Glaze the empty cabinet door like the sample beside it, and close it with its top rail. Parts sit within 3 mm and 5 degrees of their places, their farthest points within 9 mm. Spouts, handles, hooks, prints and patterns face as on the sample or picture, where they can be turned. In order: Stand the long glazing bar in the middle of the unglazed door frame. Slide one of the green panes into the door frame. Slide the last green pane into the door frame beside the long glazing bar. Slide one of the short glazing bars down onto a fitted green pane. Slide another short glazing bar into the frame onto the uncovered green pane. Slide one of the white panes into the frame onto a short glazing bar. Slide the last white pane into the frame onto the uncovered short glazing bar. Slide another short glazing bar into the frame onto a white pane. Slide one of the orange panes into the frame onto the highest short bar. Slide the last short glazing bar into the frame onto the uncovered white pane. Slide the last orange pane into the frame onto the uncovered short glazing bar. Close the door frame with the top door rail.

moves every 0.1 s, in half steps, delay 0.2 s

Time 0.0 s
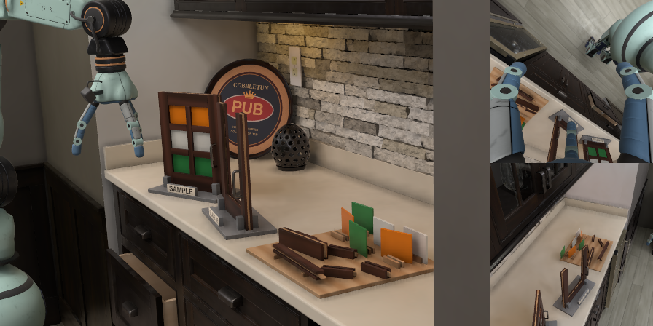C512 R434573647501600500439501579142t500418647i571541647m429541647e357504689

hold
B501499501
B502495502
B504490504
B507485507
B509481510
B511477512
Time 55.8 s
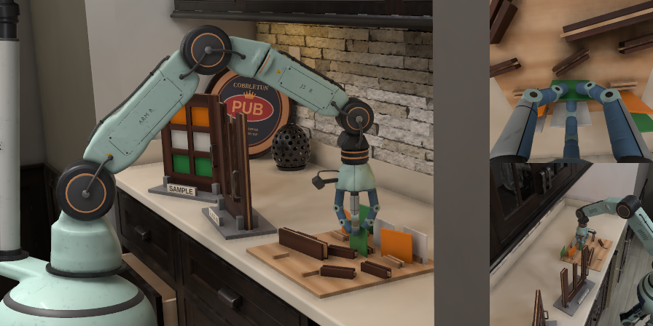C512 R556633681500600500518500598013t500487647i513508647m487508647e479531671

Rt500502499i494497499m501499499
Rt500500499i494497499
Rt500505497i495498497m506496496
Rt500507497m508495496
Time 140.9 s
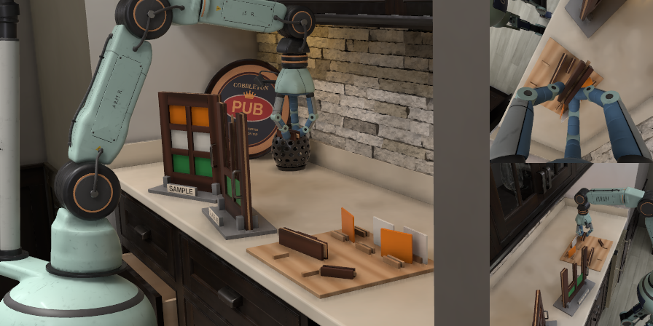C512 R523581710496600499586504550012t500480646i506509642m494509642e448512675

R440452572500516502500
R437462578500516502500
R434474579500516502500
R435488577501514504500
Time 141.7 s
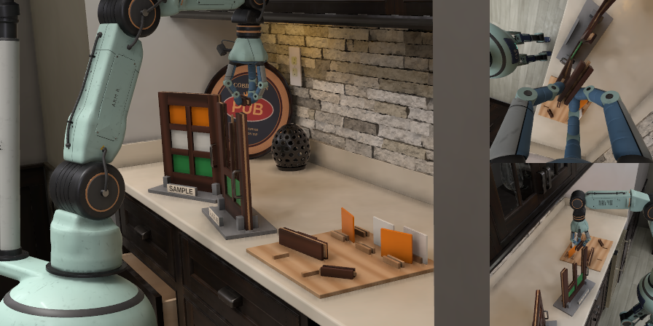C512 R497567741493600499596506529012t500480646i506509642m494509642e439510681

hold
hold
hold
hold
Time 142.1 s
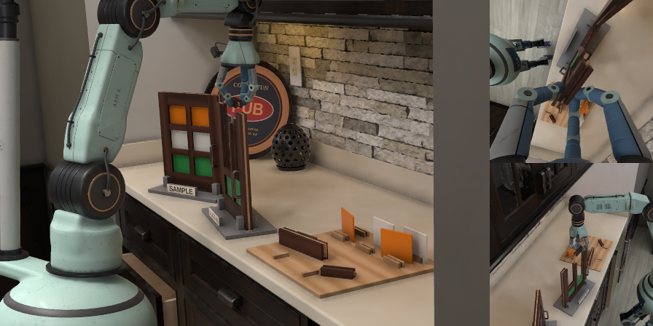C512 R493568746492600500596507526012t500480646i506509642m494509642e439511683

hold
hold
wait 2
R500502502485502494500
R499504504469502491500
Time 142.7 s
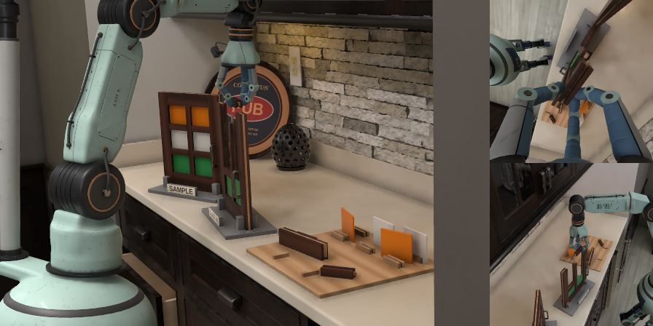C512 R493568746492600500596508526012t500480646i506509642m494509642e439511683

R498506508463500489500
R499506506463500489500
R500508502465502490500
R500512502471502491500
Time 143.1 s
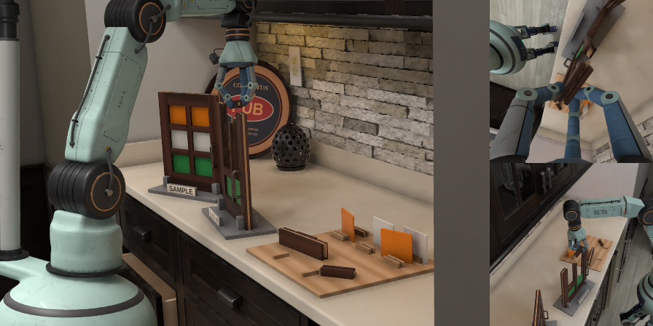C512 R493569746498598479597507524012t500480646i506509642m494509642e441514689

R499516506483500494500
R497518505
R497512503
R499504504
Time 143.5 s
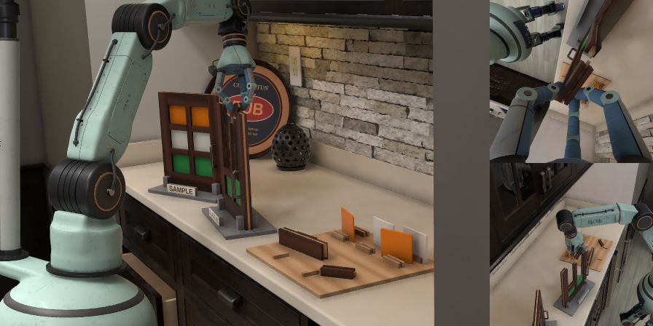C512 R493572747503593462597506522012t500480646i506509642m494509642e443519698

R500494502
R500490500502500500500
R501488496512500503500
R502490492523500507500
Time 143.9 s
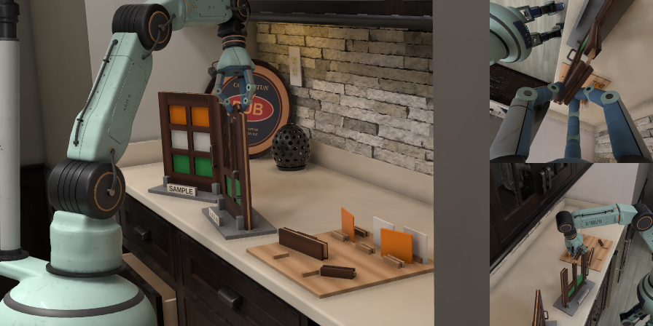C512 R493572747503593463597506522012t500480646i506509642m494509642e443519698

R502492490533500510500
R502494492537500509500
R501496494539500509500
R501496494535500508500
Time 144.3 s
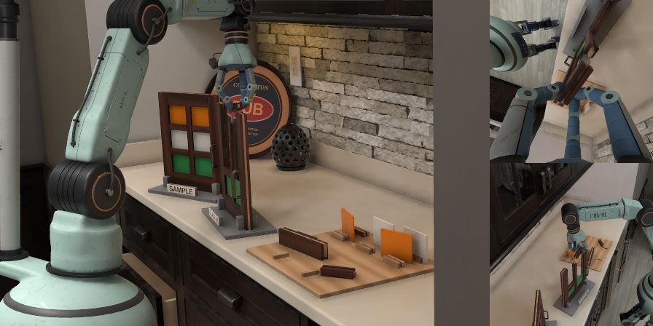C512 R493570746498598480597506523012t500480646i506509642m494509642e442515692

R501496496521500505500
hold
hold
hold
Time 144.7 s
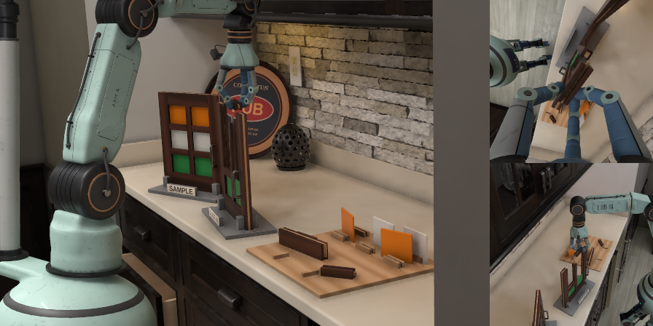C512 R493570746494600501597506525012t500480646i506509642m494509642e438510682

hold
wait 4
R500504500
R500506498500502500500
R500510498
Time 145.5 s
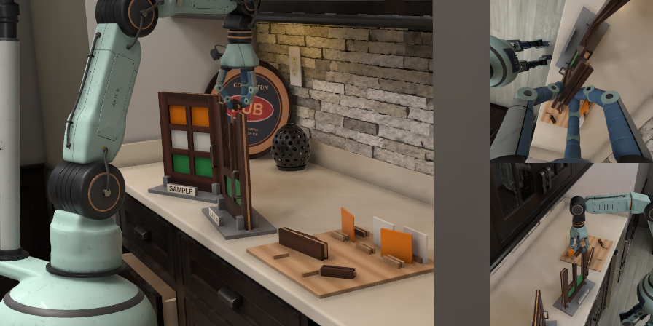C512 R493570746494600500597506525012t500480646i506509642m494509642e438510682

R500512498
R501514496
R501516494
R501520494
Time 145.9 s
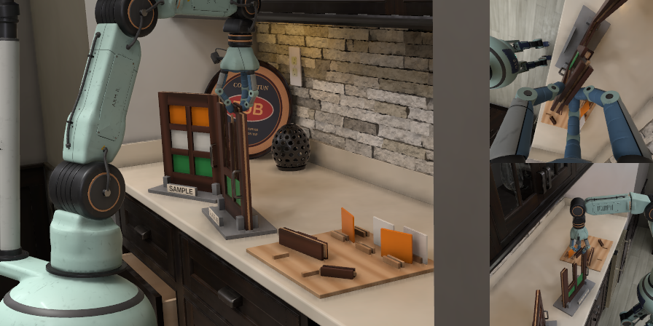C512 R493572746494600501597506524012t500480646i506509642m494509642e438510682

R501522496
R501516496
hold
hold
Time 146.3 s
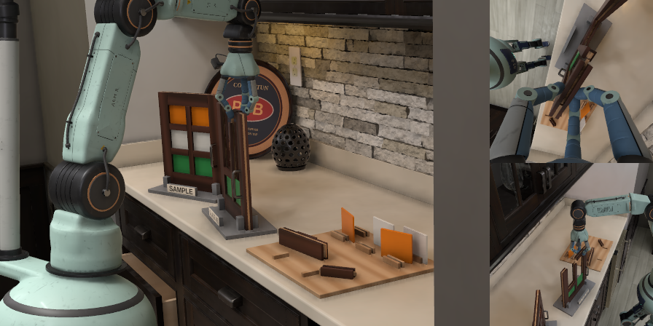C512 R493576745494600501597506524012t500480646i507509642m495509641e438510682

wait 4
R503502497500502500500
R502504499500504500500
R502508499
R502514499498502500500
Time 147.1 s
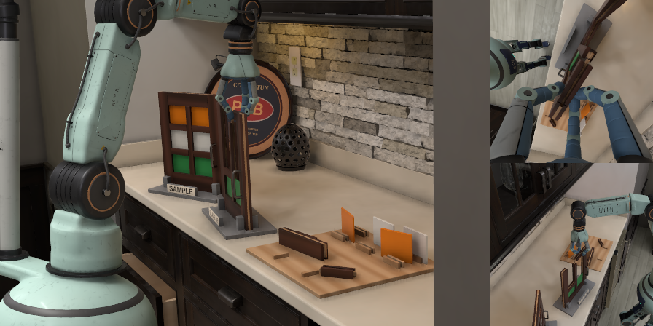C512 R493576745494600501597506523012t500480646i507509642m495509641e438510682

R502518499i491490493m506489495
R500518498
R501512496
R503506497500500500500
